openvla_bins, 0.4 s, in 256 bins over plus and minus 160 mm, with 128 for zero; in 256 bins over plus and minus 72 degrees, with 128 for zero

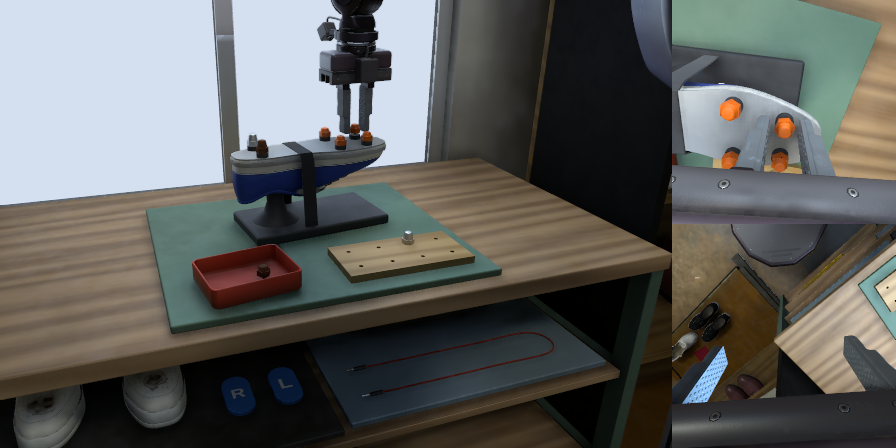R 444 -250 672, -1 92 39, -96 -11 25, 110. L 31 -167 1014, -1 92 39, 88 -18 44, 26. Base. Camera 406, 1 -92 -39

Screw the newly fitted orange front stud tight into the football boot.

128 128 128 128 128 128 255 128 128 128 129 44 93 60 128 128 128
